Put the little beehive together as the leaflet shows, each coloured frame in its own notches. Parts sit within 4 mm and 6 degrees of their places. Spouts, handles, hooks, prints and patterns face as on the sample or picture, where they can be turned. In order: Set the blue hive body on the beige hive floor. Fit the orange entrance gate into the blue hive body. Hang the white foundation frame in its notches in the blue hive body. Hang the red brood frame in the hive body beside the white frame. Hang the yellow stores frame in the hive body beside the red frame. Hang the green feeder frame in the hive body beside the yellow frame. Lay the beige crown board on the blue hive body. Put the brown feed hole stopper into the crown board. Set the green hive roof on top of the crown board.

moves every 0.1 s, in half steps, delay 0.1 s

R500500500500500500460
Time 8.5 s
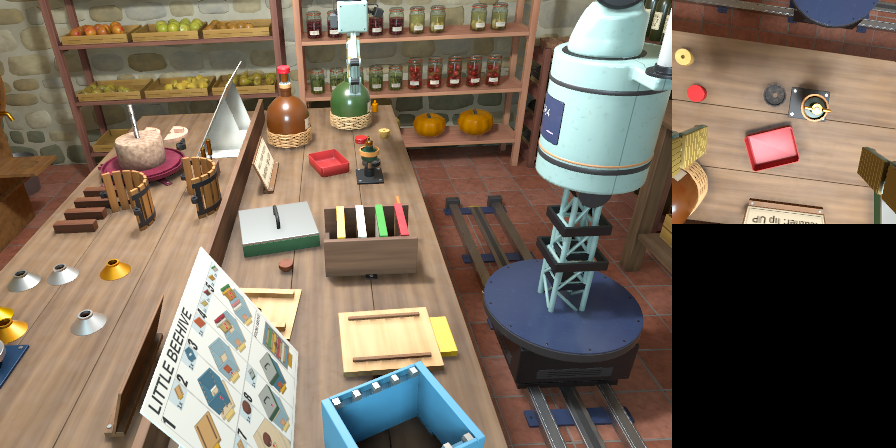C531 R506614636500600500503500400176e557423624

R500500490500498500460
R501502473500498500460
R502506447500494500460
R503510423499490502460
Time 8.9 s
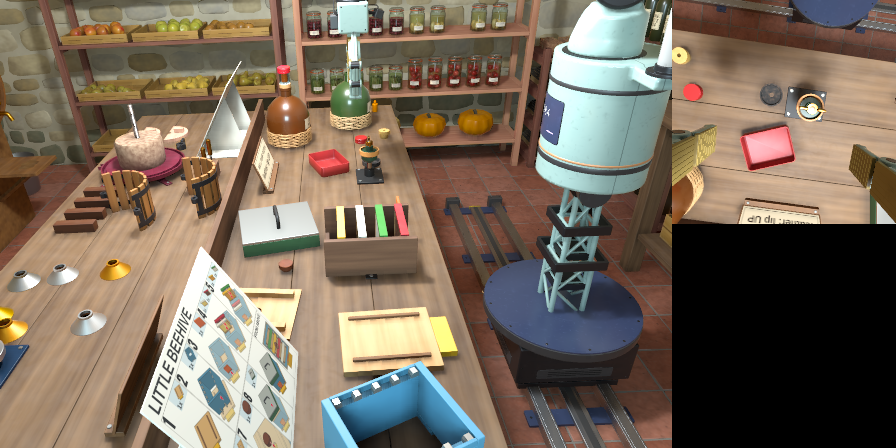C531 R507614633500600500504500400154e557423623

R506512407497488500460
R507512400497488500460
R505512399497488500460
R508512395496488502463
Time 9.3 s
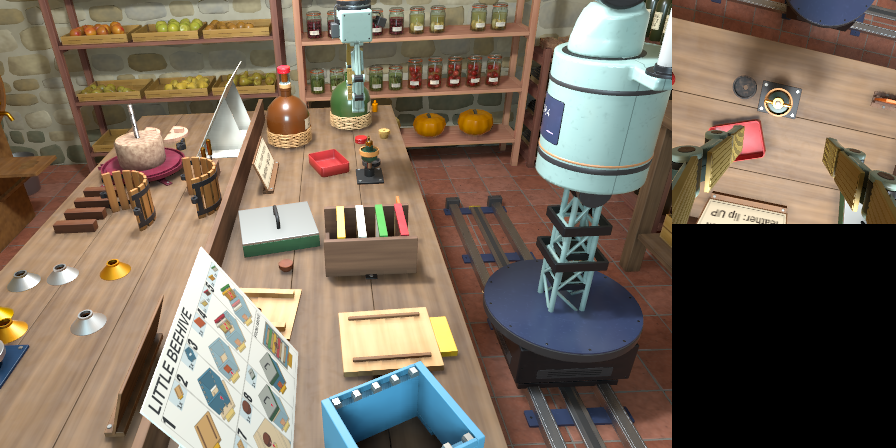C531 R507617613500600500512500401096e554424611

R508512395496490505500
R505512396496490505500
R505512396496490505500
R506512397495488503500
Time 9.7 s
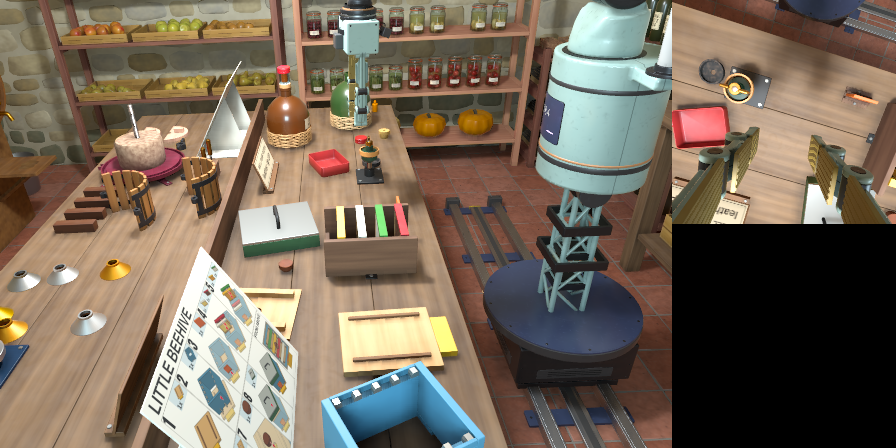C531 R508620589497600499521500402066e553425592

R506512397495490506500
R505512396494492508500
R506512394494492508500
R505512396495492509500
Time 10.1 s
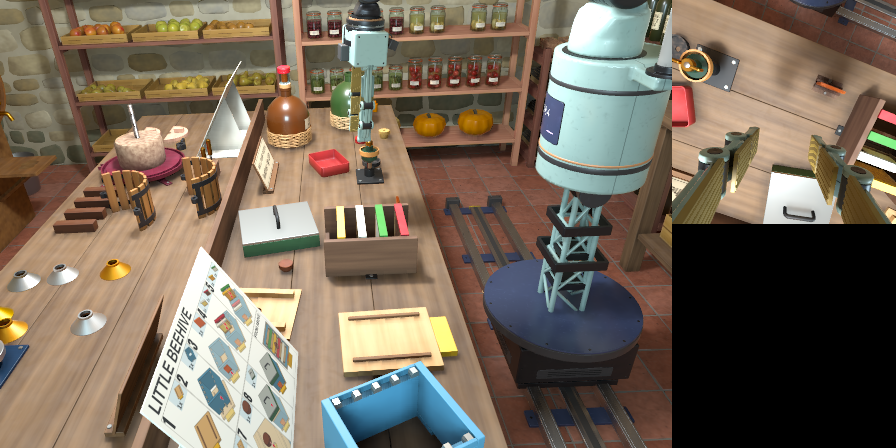C531 R509622567492600497527500404066e553426577

R505512396495492509500
R505512396496492512500
R503510394496494512500
R502508393496496512500
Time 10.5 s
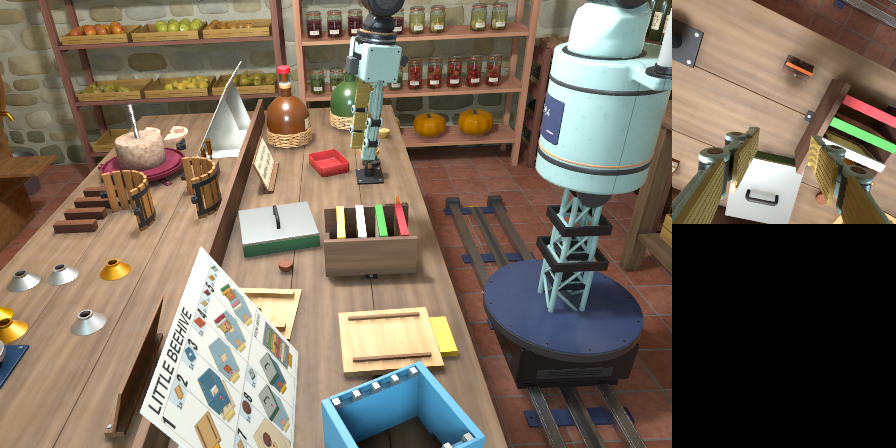C531 R511625549485599495532500405066e554428565

R500504389497496513500
R498504388497496513500
R500504386496496515500
R501506390495496516500
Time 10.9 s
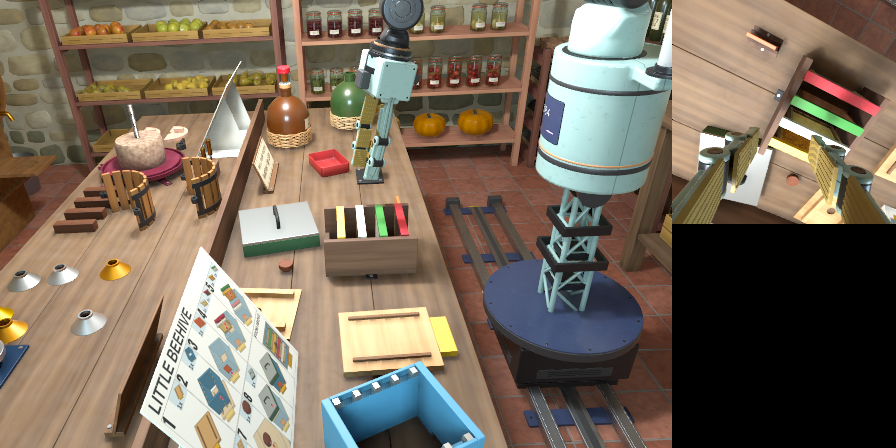C531 R511628527477597493535502406066e557431548

R501508390495494516500
R503510392495494516500
R502510393495496516500
R503508394493496518500
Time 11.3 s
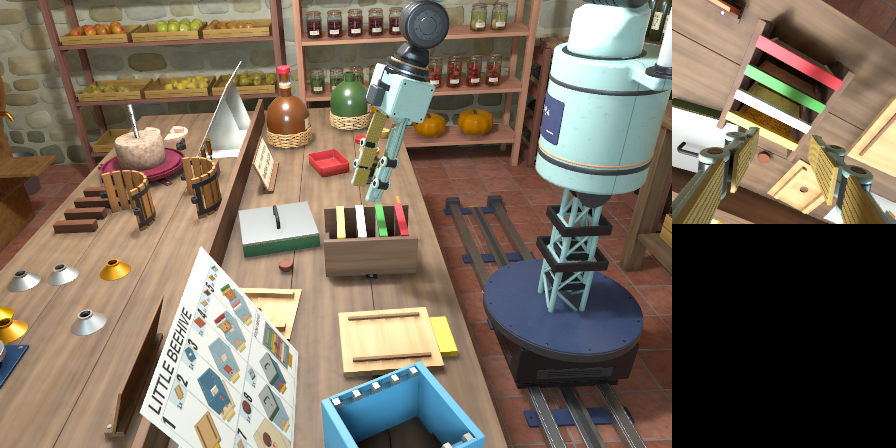C531 R512630502465593490537504407066e564437526

R505510396493496518500
R503512394493496518500
R503512394493496518500
R505512396493496518500
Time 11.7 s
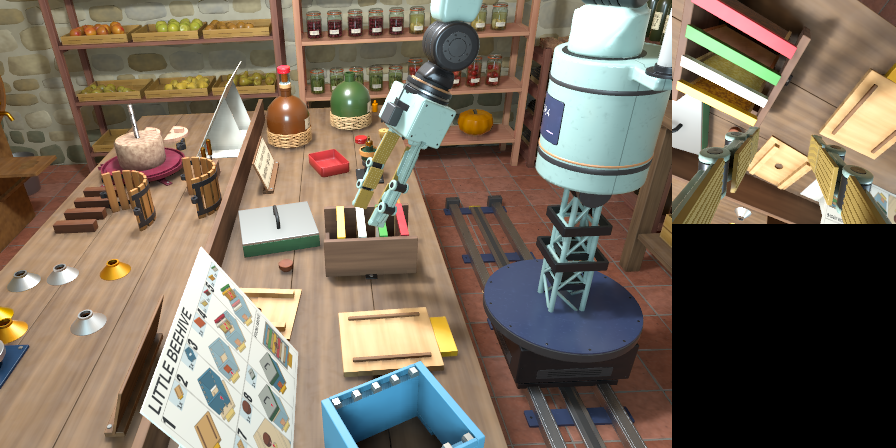C531 R513633480455588487539506408066e571443510

R503512394493496518500
R505512396492496516500
R503512394492496516500
R505512396490496515500
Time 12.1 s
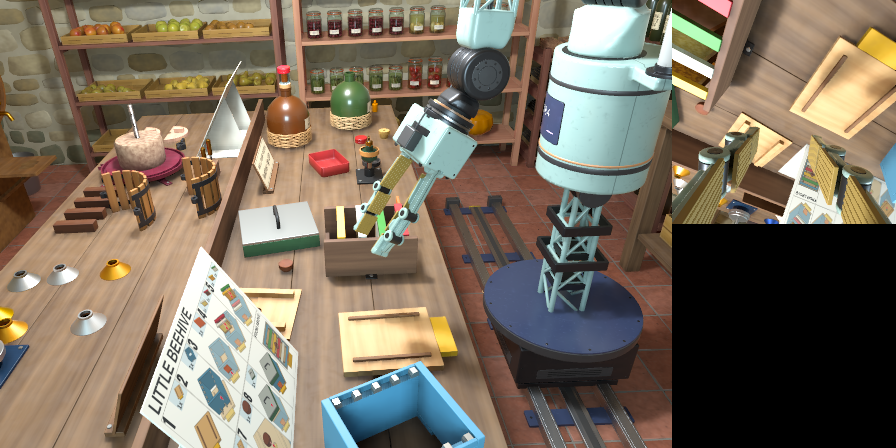C531 R513635459445582483540508409066e578452495

R504512393490496515500
R504512390490496515500
R504512387490496515500
R507512387489494514500
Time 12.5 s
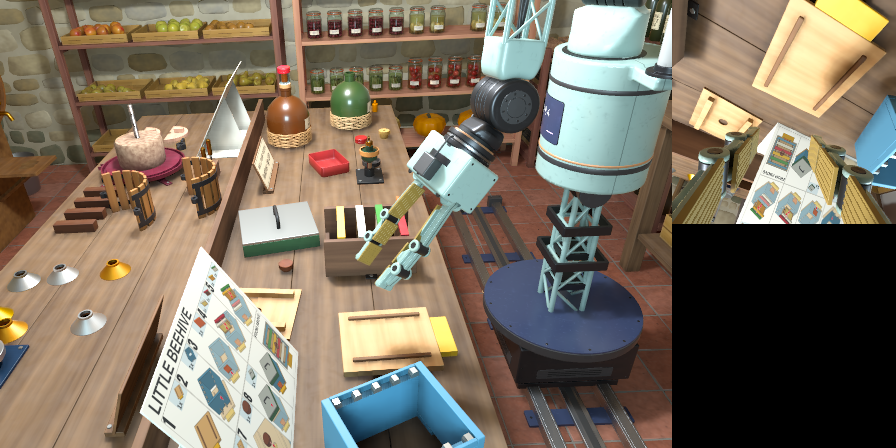C531 R515638436438575478541507409066e586461482

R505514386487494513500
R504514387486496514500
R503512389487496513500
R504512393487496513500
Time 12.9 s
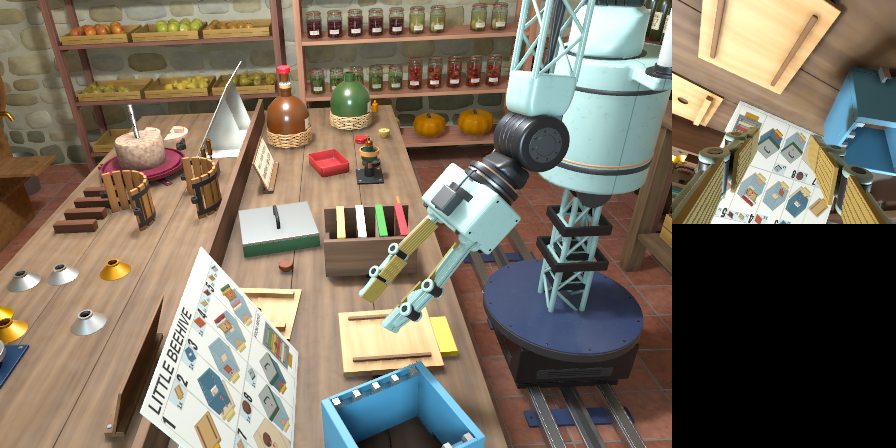C531 R515641415433569473542505409066e591469473

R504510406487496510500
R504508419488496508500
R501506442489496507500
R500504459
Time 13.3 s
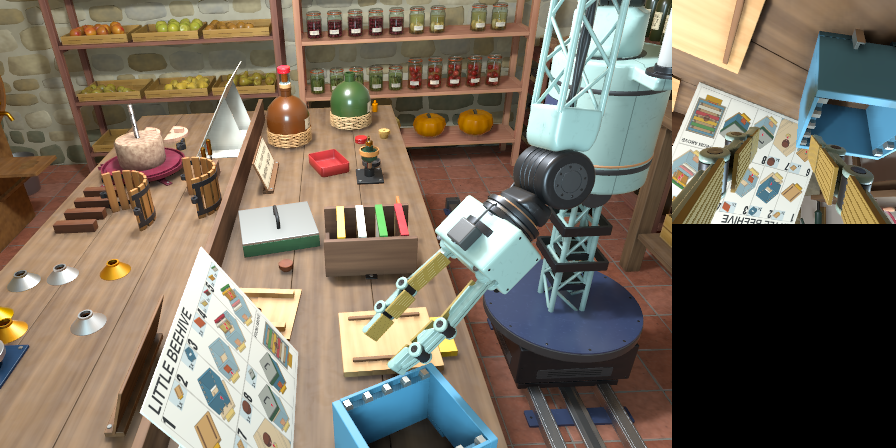C531 R516642395429562467543502410066e597481464

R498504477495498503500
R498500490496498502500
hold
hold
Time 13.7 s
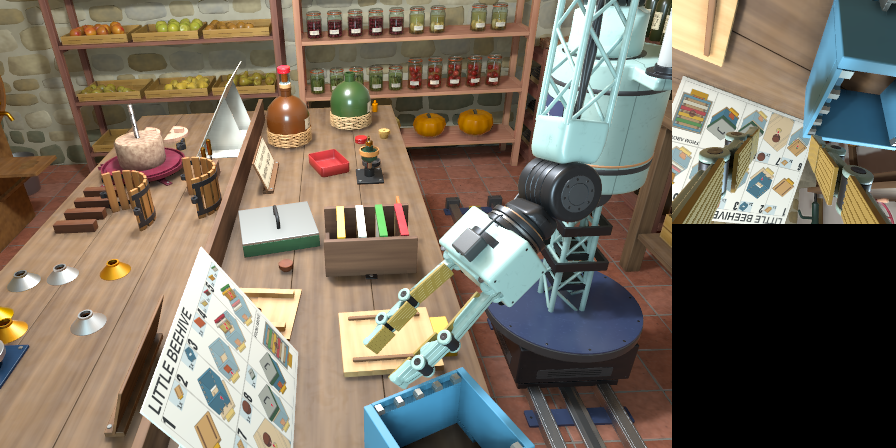C531 R516643392428560465544500410066e598483463

hold
R501500498
R515498497
R535500492
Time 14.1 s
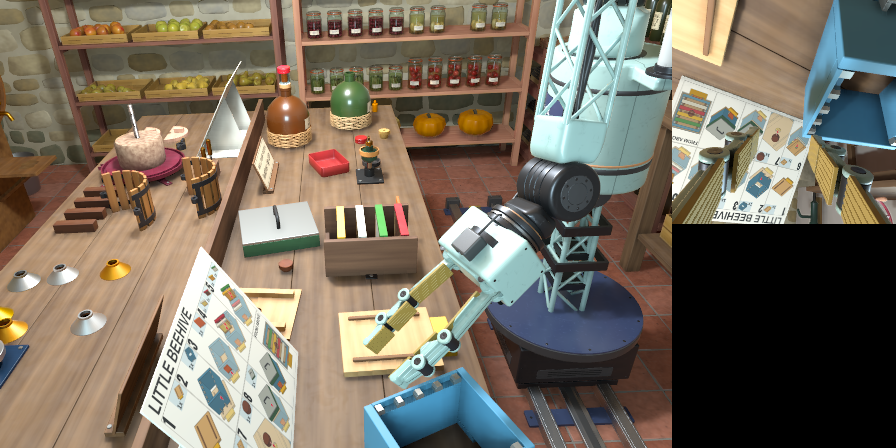C531 R517643392428560465544500410066e597483463

R557500487
R566504482500502500500
R548524482
R519550482
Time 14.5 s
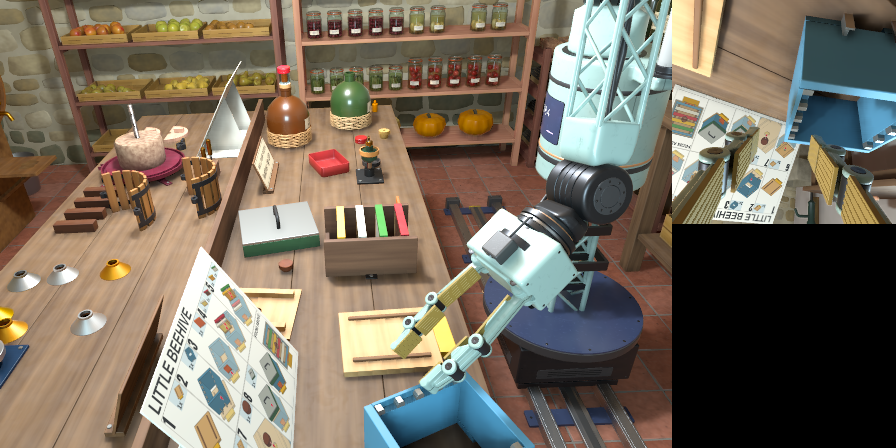C531 R529644389428560465544500410066e606484458

R493568487
R486566489
R484554492
R485542493
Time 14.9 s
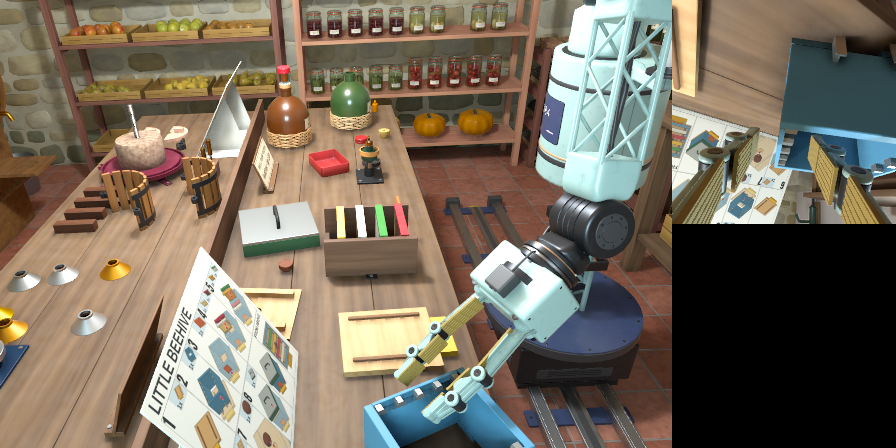C531 R527658386428560466543500410066e604497455

R490530497
R491524498
R496516499
hold
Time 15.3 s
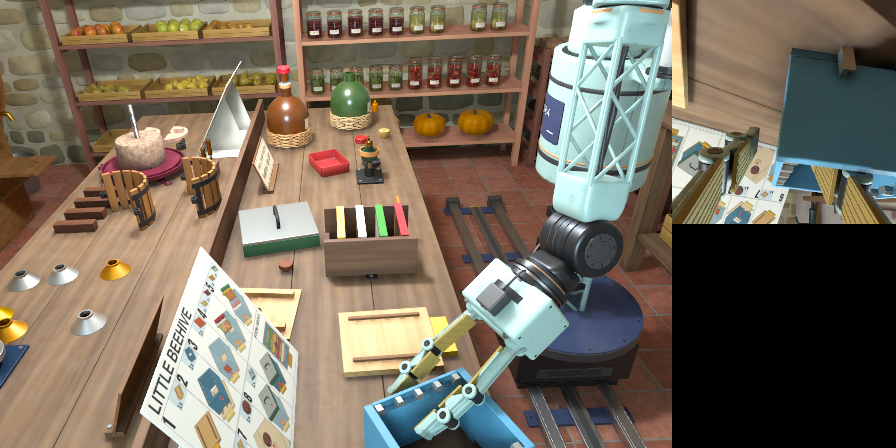C531 R525663386428560466543500410066e603502454

hold
R498500499500500500460
R500500500500500500460
R500500500499500502460
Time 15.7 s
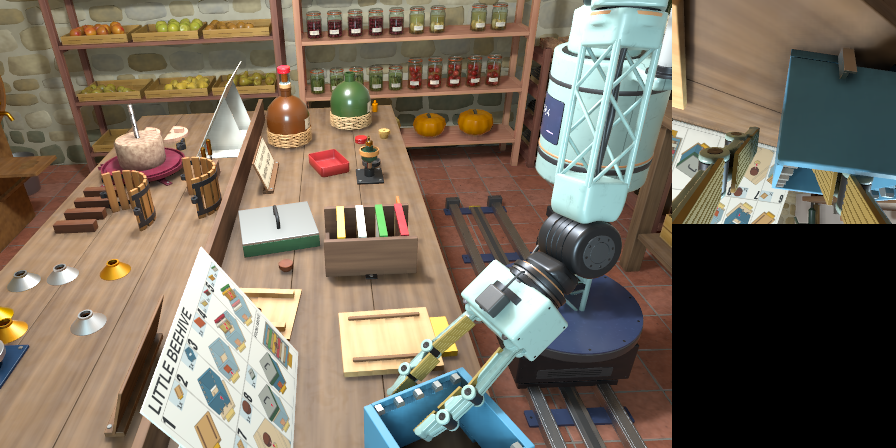C531 R525663386428560465543500410059e603502454

R500500500499500502460
R500500500500500500462
hold
hold
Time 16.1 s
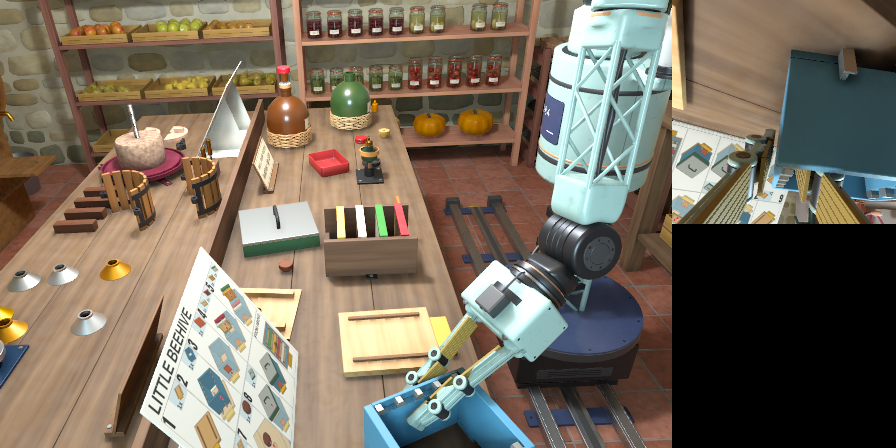C531 R525663386428560465543500410016e603502454

hold
hold
hold
hold
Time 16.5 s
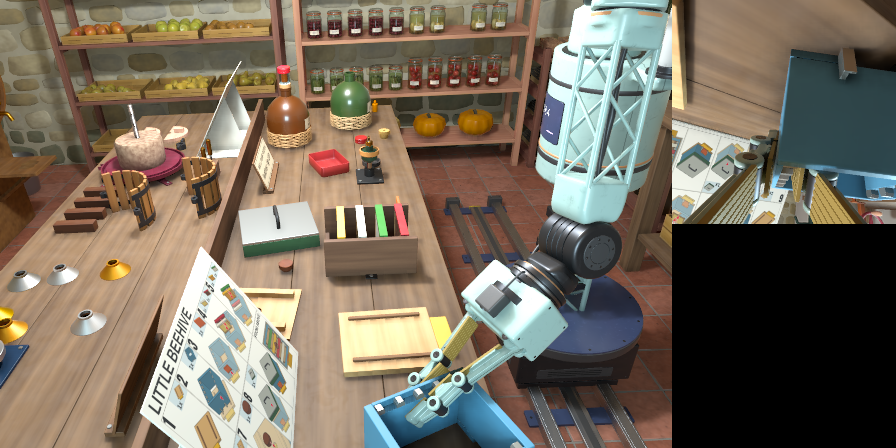C531 R525663386428560465543500410015e603502454

hold
R500484500
R499468502
R499450514
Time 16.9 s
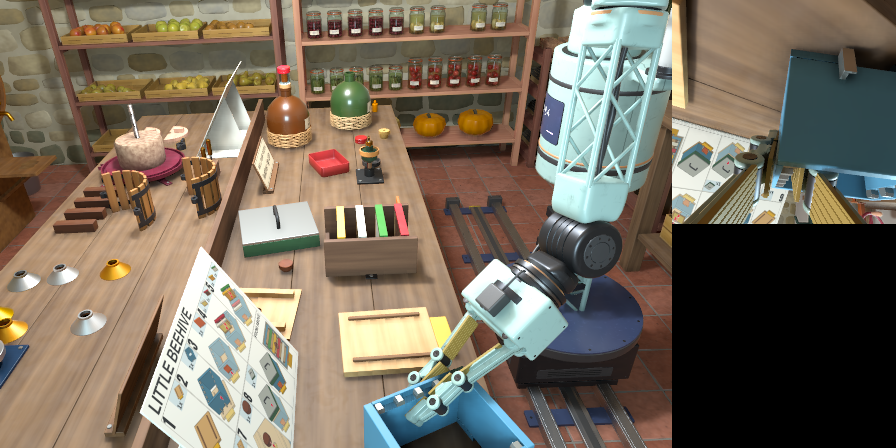C531 R525662386428560465544501410015e603501454

R497446536498502499500
R491454568497504500500
R487468595498510499500
R484482608498518499500
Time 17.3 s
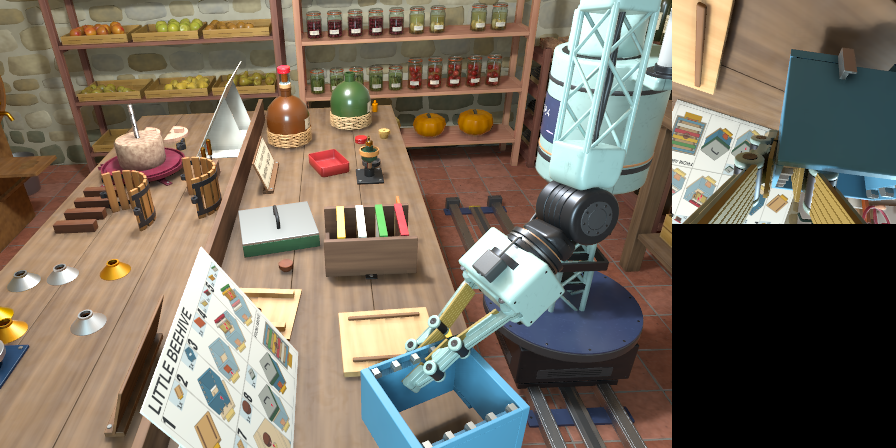C531 R524652396427560466542500409015e602491458

R483490613500524500500
R486496612500528500500
R486498612500530500500
R486500612500530500500
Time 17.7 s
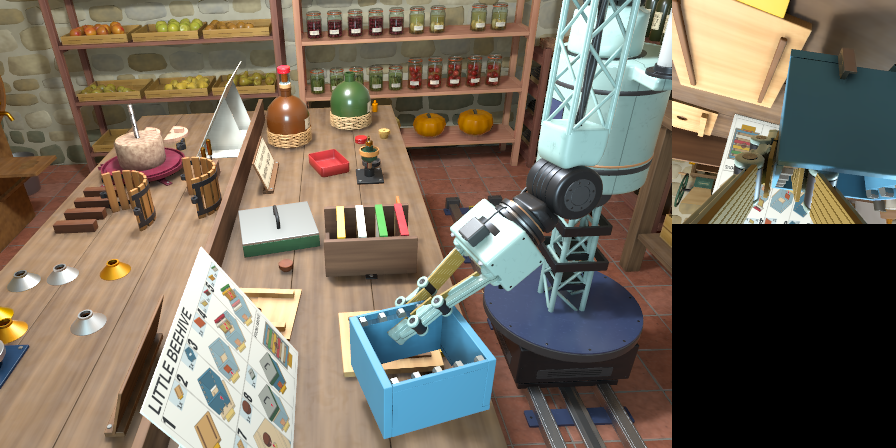C531 R521650422423560479526499403015e597484462

R485502614500528500500
R486504610500524500500
R486506602499520502500
R490510585
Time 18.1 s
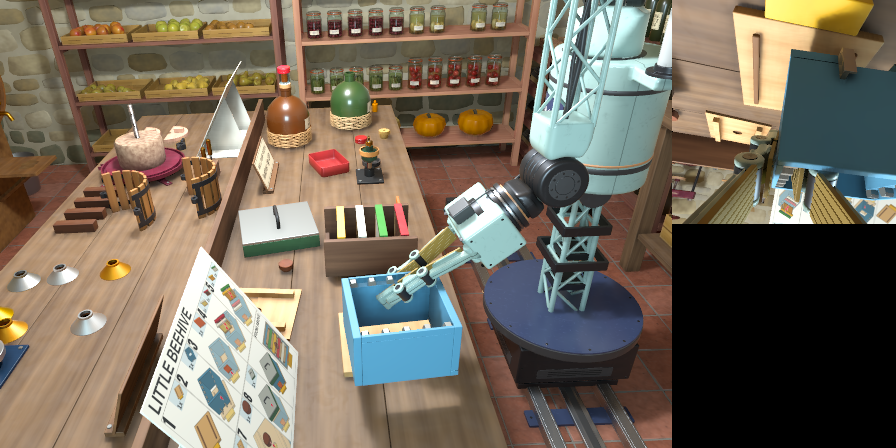C531 R518651442421560491511500401015e594483465

R491514568500506500500
R495518547
R496516527
R500510513
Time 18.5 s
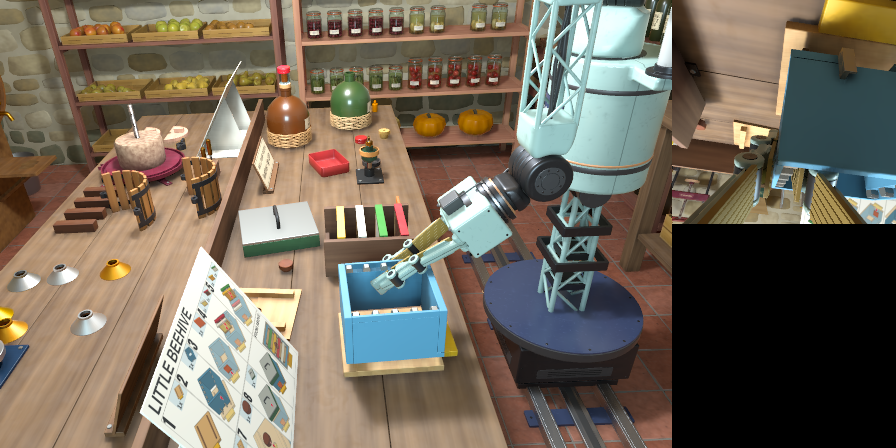C531 R517654455420560494508500400015e589485467

R500504503497502500500
hold
hold
R502504501496500499500
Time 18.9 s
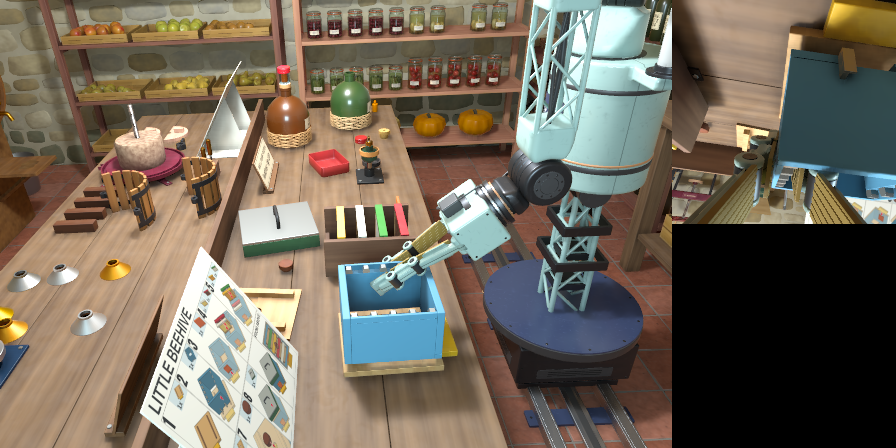C531 R517656455420560495507500400015e588487466

R502510501
R500514503
R500512500
R500510500
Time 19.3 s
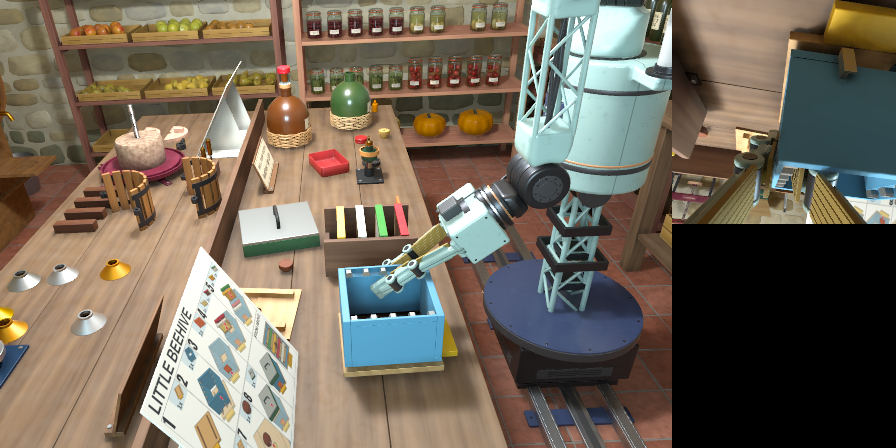C531 R517658456420560494507500400015e587490466

R500510500
hold
hold
hold
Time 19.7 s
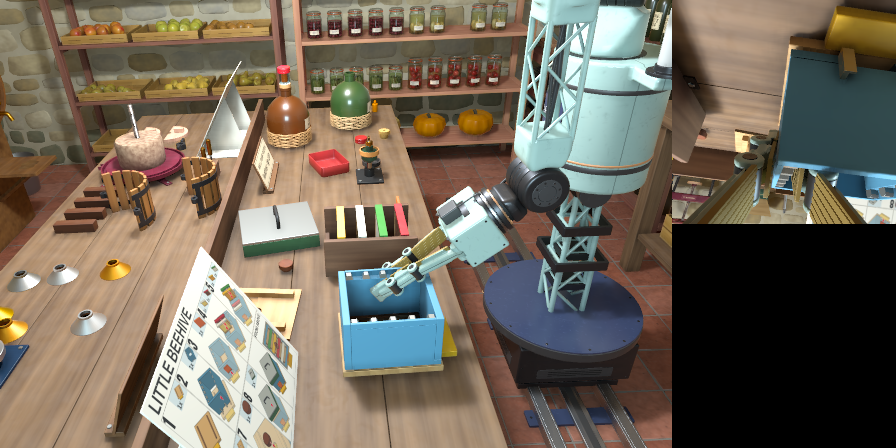C531 R517660456420560494507500400015e587491465

R500502500500500500531
hold
hold
hold
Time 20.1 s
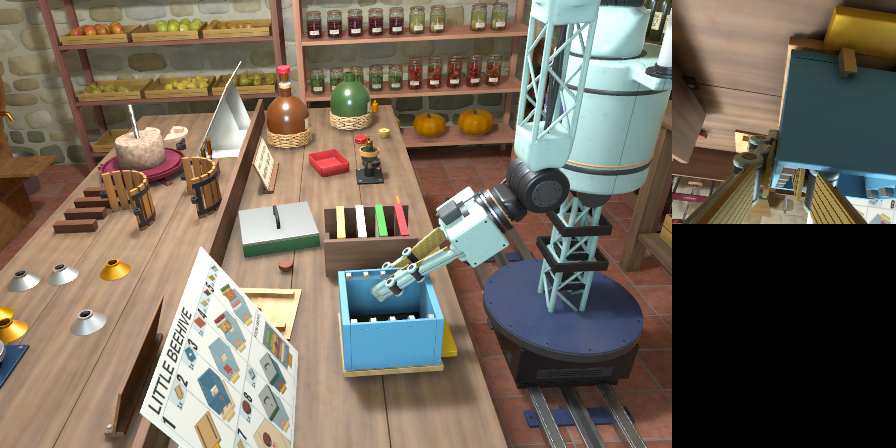C531 R517660456420560494507500400027e587491465

hold
R500502500500500500500
R501500498
R506486499
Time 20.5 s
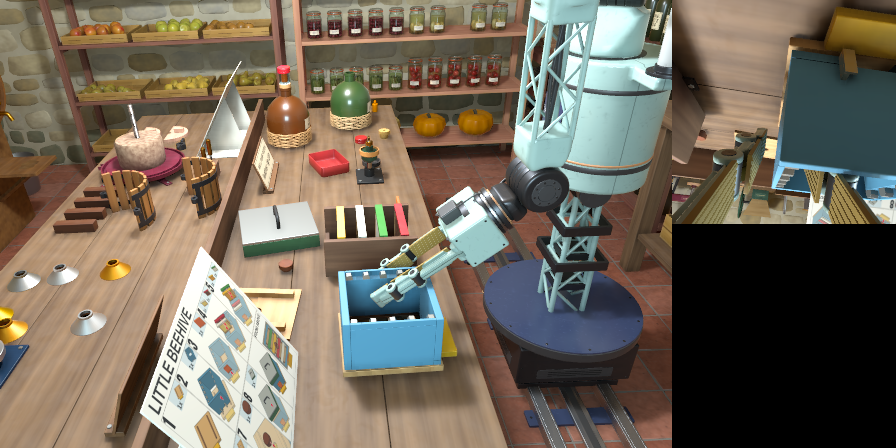C531 R517660456421560494507499400046e587491466

R513468500
R519448502
R520438504
R519428502
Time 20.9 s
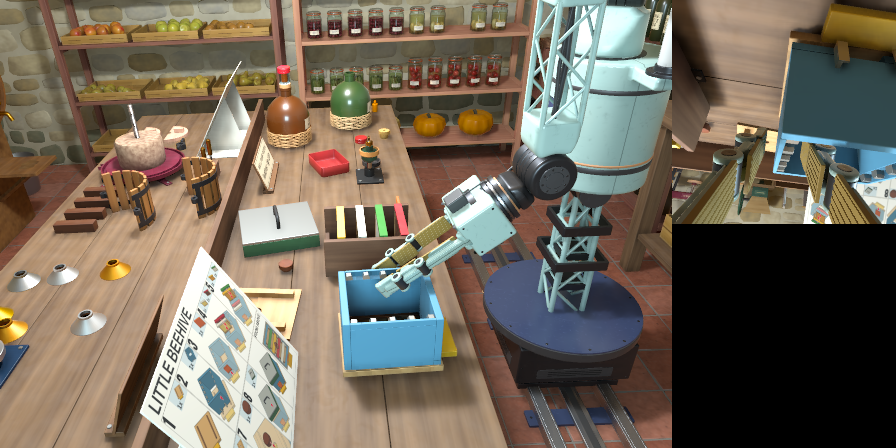C531 R520652456420560493508499400046e589485466

R517420501
R518410500
R516404500
R512412502
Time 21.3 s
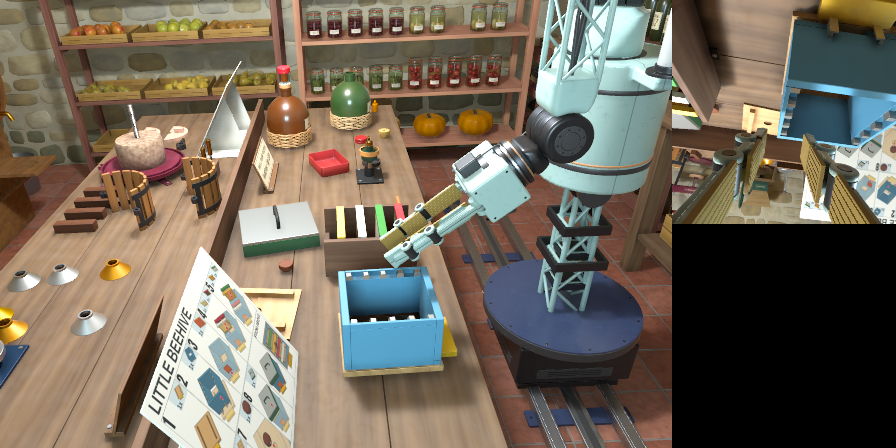C531 R524632456420560493508499400046e597464473

R509426502
R507448501
R506466499
R501484498
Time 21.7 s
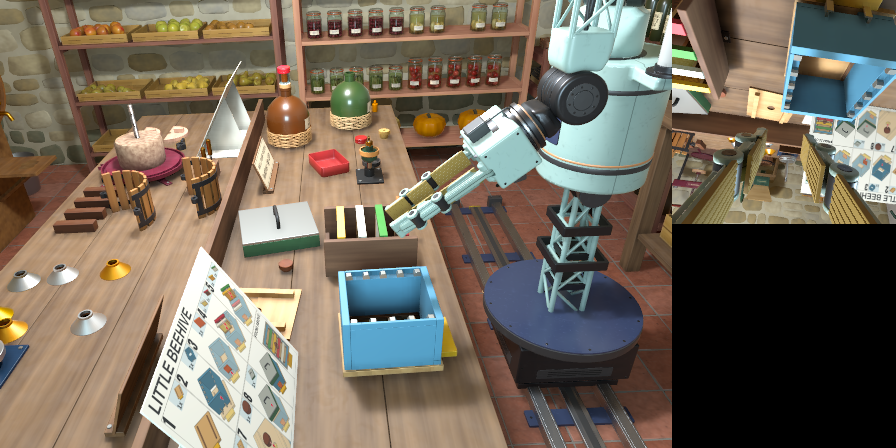C531 R526621456421560493507499400046e601454478

hold
hold
hold
B500497500
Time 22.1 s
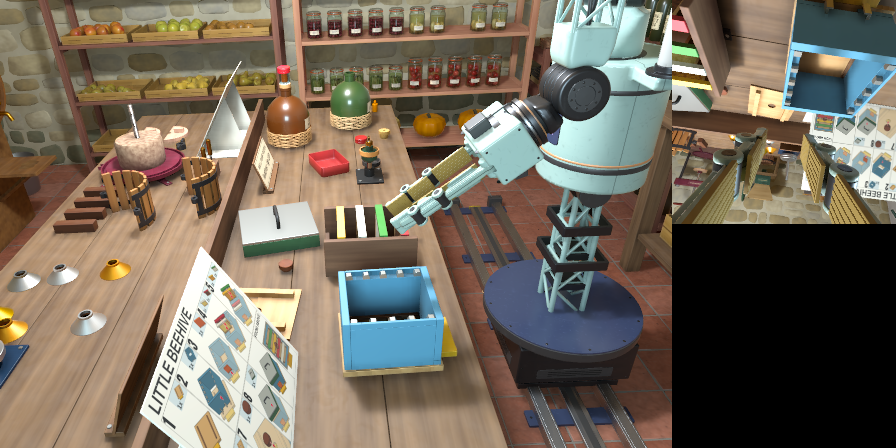C531 R526619456420560494507499400046e602452479

B500489500
B500478500
B500466500
B500455500
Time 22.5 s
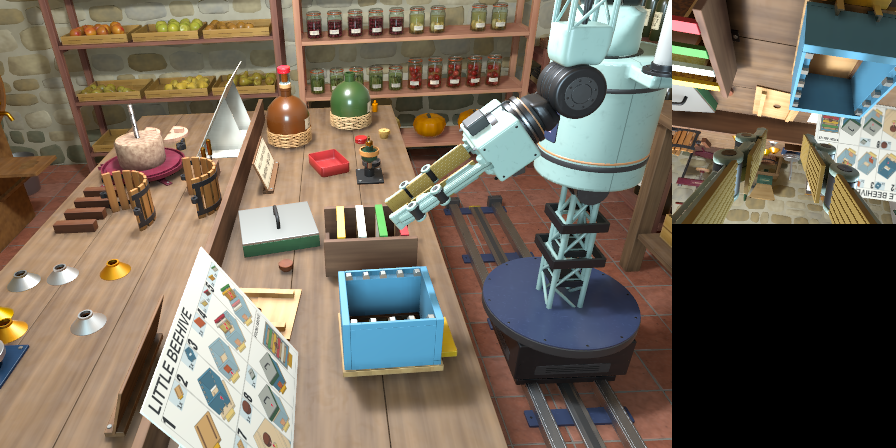C531 R526619464420560494507500400046e602452486

B501447500
B501441501
B500437501
R502498501 B500436500
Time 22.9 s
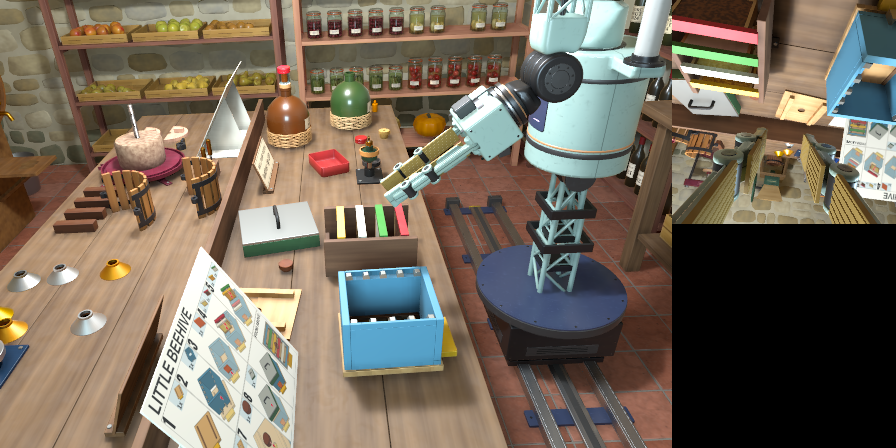C531 R525620484420560494507500400046e601452503

B500438500
B500442500
B500448501
B500456500
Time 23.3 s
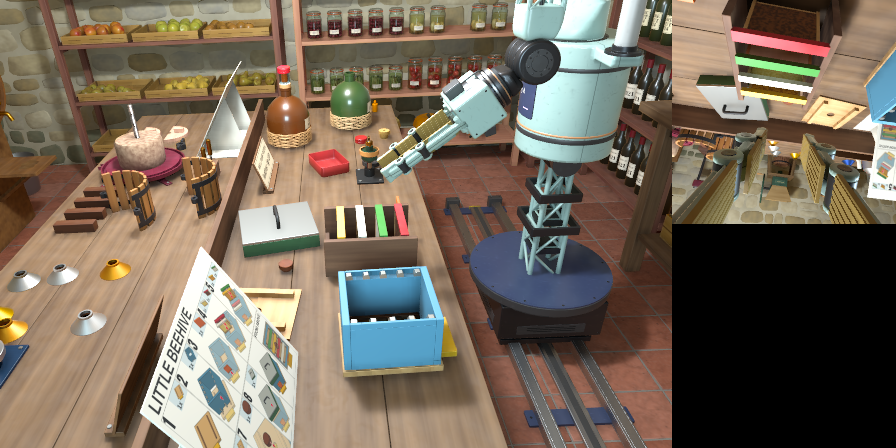C531 R525619510420560494507499400046e601452530

B500466500
B500478500
B500490500
hold
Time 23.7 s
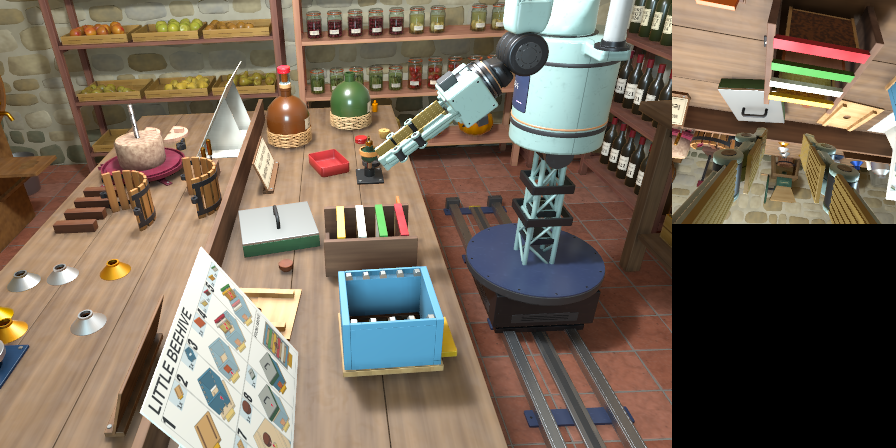C531 R524619523420560493508499400046e600452545

hold
hold
hold
R508510509500500500536
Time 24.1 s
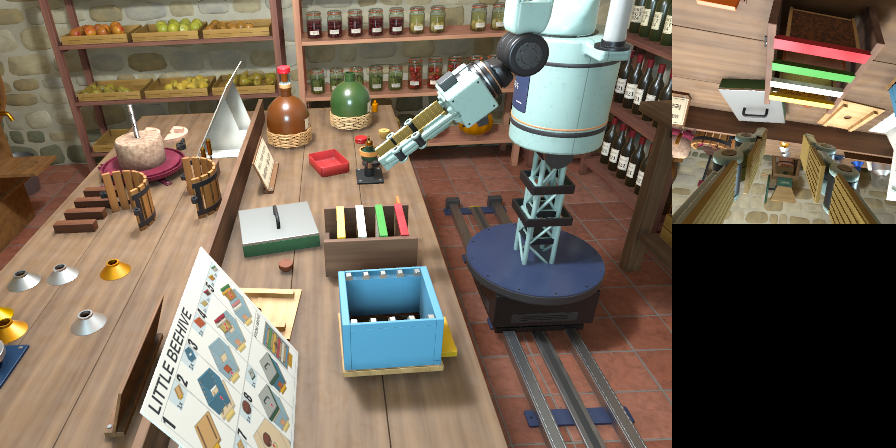C531 R524619523420560494507499400046e601452545

R516522521
R529540537500500497500
R542556550501502496500
R550566559502504494500
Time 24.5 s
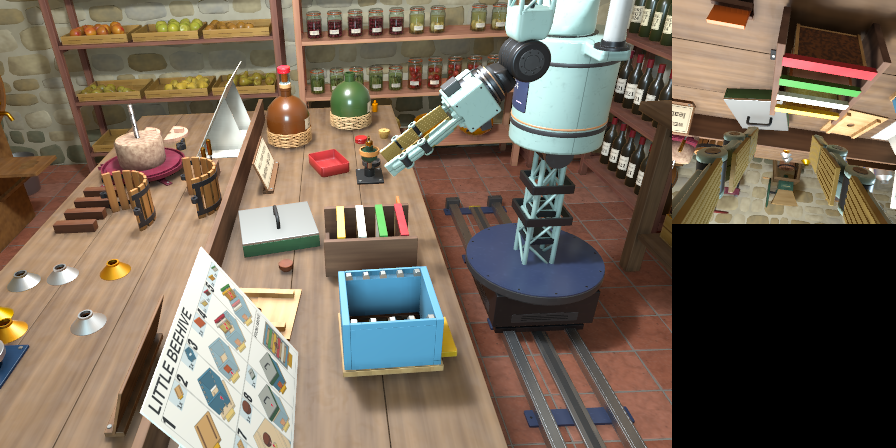C531 R530627530421561494507499400083e600457542

R552572563502504491500
R550574566502504491500
R550574566502506491500
R546572561503504493500
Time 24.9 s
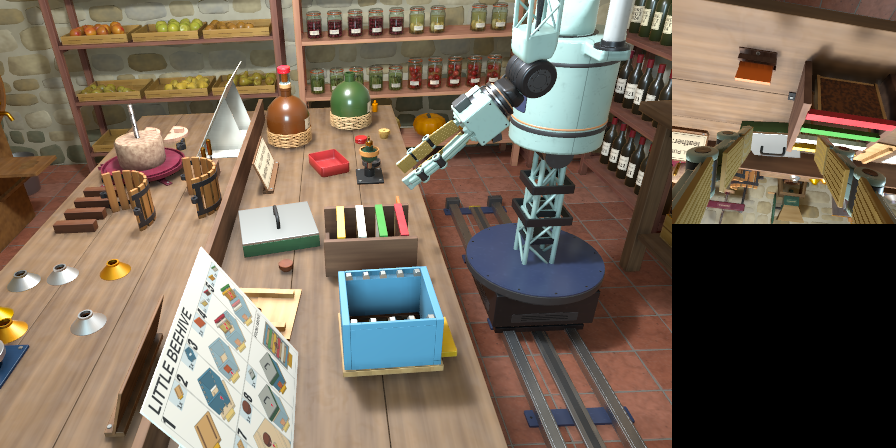C531 R540640541424565496505499400082e599466537

R541568557502502494500
R532560546
R524552537
R510538526501502498500
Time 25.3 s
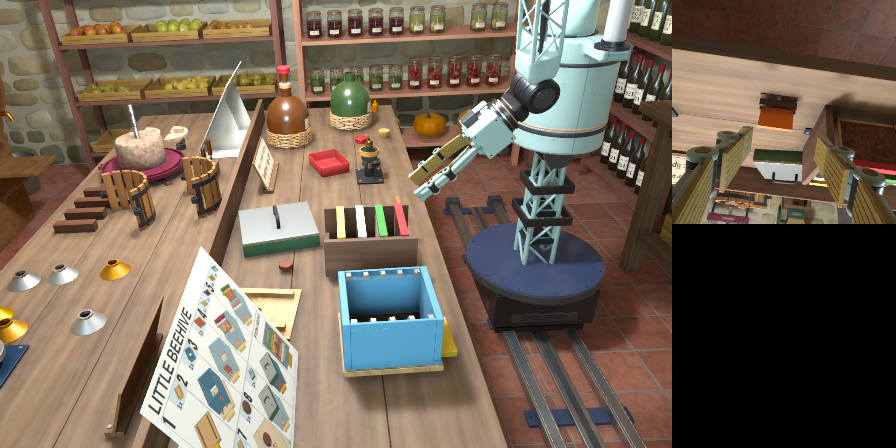C531 R548653552426567497504499400082e598481530

R502528517
R499514507
hold
hold
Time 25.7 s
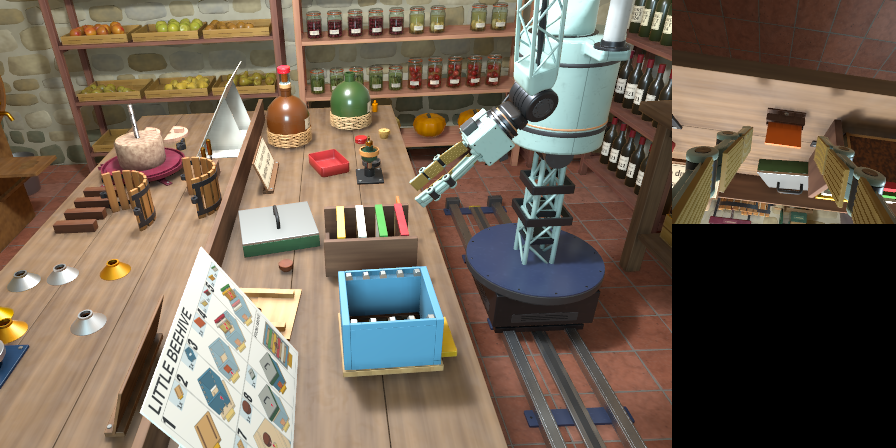C531 R549659555426567497503500400082e597489527

hold
hold
hold
R490508500
R482516500
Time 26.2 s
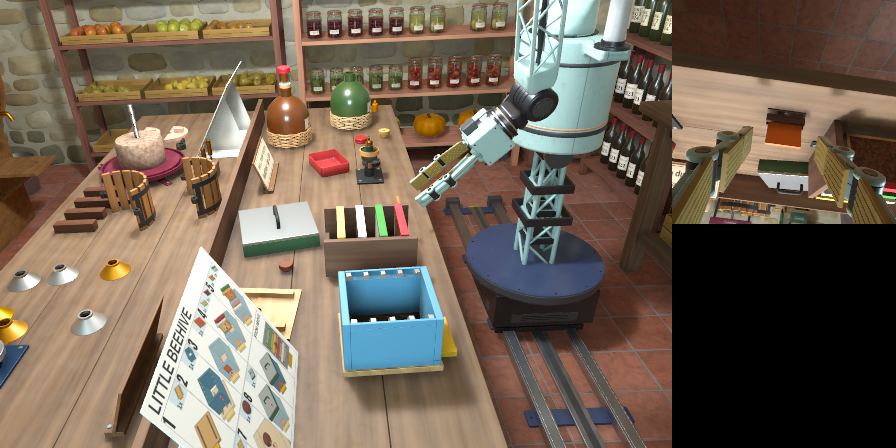C531 R548658555426567498503500400082e597488527

R473524499
R471526497
R473526499
R477520500500500500500
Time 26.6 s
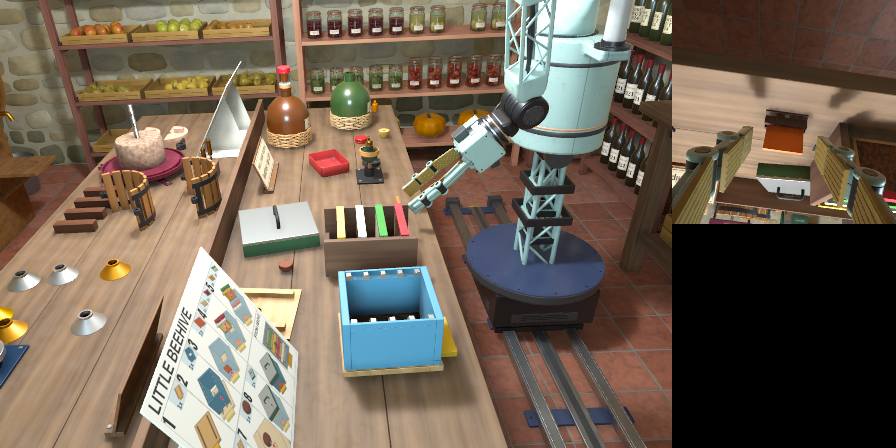C531 R542664555426567498503500400082e590494529

R483514499
R487512500
R493508499
hold
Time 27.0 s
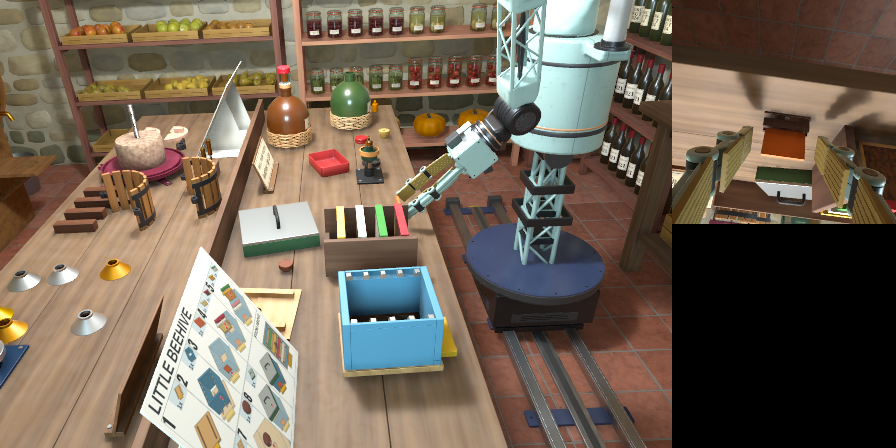C531 R539667555426567498503500400082e587496530

hold
R500500500500500500468
R500500500
hold
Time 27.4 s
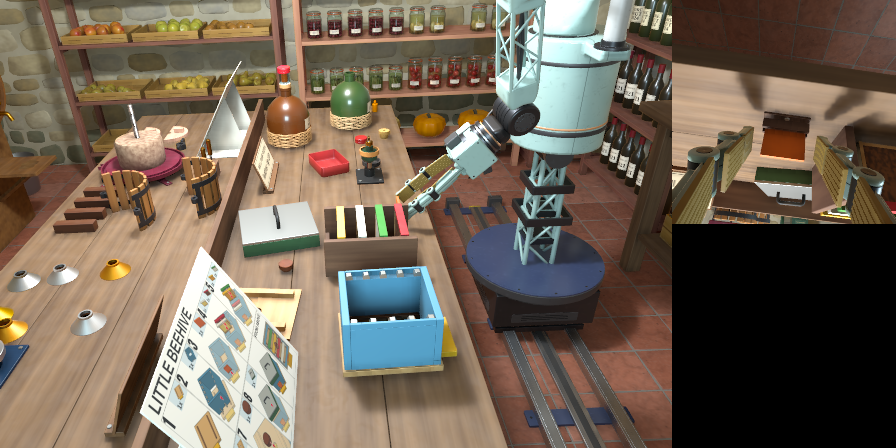C531 R539667555426567498503500400068e587496530

hold
hold
hold
R500500500500500500493
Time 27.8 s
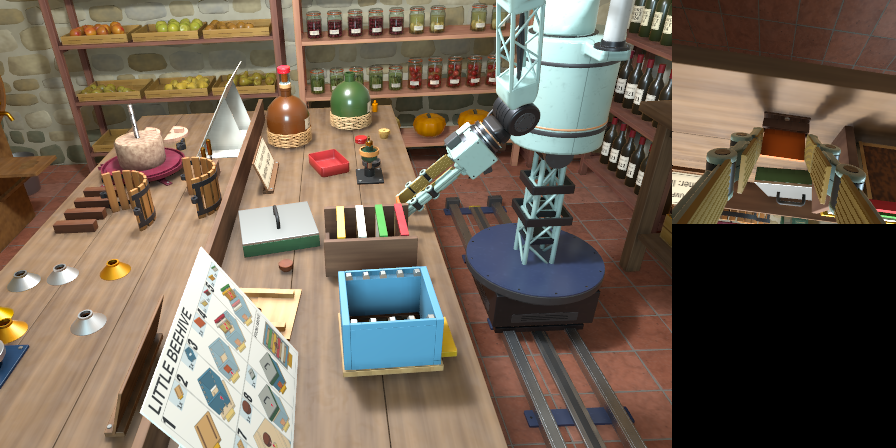C531 R539667555426567498503500400055e587496530

R500500500500500500504
hold
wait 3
R500484500
R504468498
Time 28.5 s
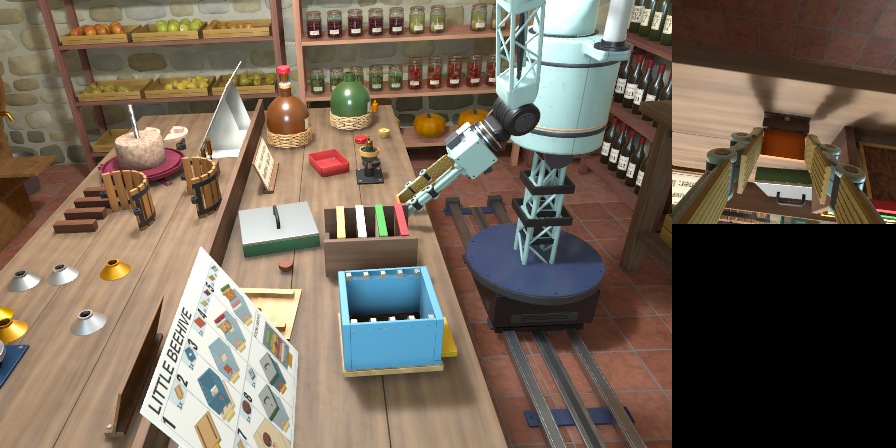C531 R539666555426567498503500400055e587495530

R523452490
R543448476
R550450448
R544458420
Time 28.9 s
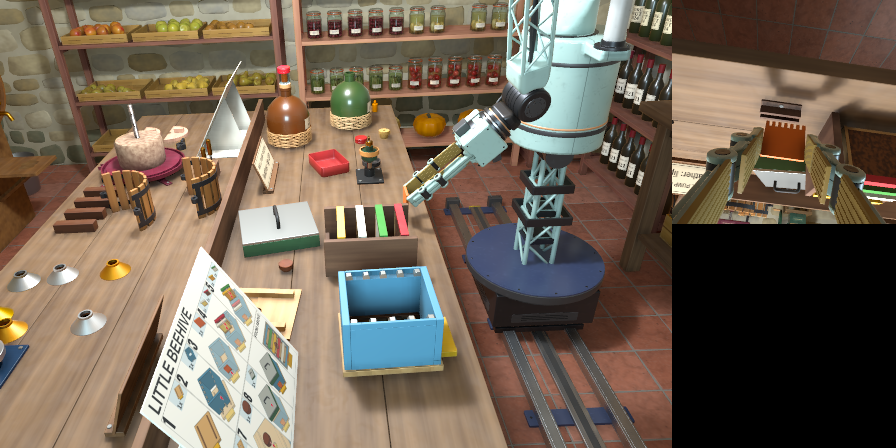C531 R545657551426567497504500400055e593486530

R534470401
R527478391500500500500
R517486387498498499500
R510490387
